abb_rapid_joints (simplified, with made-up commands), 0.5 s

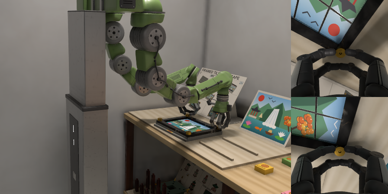R joints -8 8 38 58 132 132 122, 550 -134 46, 0 1 -100, 95 31 0, 18, tips 19 -16 131, 18 18 131, -18 6 130, -18 -5 129. L joints -8 17 15 78 124 142 76, 543 134 47, 0 0 -100, -56 83 0, 19, tips 19 20 131, 18 -16 130, -18 -6 126, -18 6 126. Torso joints 707. Base. Camera -560 -1414 581, 45 86 -22, 89 -46 3
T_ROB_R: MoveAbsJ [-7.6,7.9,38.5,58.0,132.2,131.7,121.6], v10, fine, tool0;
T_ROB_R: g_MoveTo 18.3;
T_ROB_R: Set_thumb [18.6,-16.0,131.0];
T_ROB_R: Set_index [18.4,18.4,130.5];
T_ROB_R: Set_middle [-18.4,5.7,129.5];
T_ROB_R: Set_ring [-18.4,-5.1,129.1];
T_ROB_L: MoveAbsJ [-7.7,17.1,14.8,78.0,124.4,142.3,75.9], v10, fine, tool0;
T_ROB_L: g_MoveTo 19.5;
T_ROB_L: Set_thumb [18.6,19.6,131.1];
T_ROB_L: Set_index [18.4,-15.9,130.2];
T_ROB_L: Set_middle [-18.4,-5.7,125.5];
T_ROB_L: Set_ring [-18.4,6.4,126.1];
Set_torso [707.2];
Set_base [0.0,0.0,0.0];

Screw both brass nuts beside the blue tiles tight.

T_ROB_R: MoveAbsJ [-7.4,7.7,38.7,58.1,132.0,131.9,121.2], v10, fine, tool0;
T_ROB_R: g_MoveTo 3.3;
T_ROB_R: Set_thumb [18.9,-7.5,125.0];
T_ROB_R: Set_index [15.4,3.5,122.5];
T_ROB_R: Set_middle [-18.4,-5.5,122.5];
T_ROB_R: Set_ring [-18.4,5.3,122.4];
T_ROB_L: MoveAbsJ [-9.4,15.1,20.7,72.7,126.9,138.9,22.9], v50, fine, tool0;
T_ROB_L: g_MoveTo 4.5;
T_ROB_L: Set_thumb [18.6,4.6,123.1];
T_ROB_L: Set_index [18.4,5.8,116.3];
T_ROB_L: Set_middle [-18.4,3.5,120.5];
T_ROB_L: Set_ring [-18.4,-2.6,120.0];
Set_base [0.2,0.0,0.0];
